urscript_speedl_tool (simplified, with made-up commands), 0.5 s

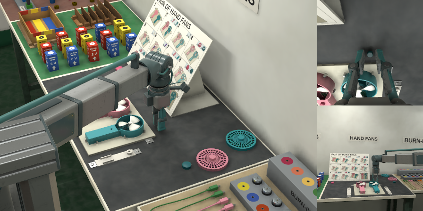R -8 1060 1400, 0 100 0, 41 0 -91, 23. Camera 1084, -1 58 82, 100 1 0

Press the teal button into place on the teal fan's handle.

speedl(in_tool([0.000, 0.000, 0.002, 0.00, 0.00, 0.00]), a=5)
rq_move(255)
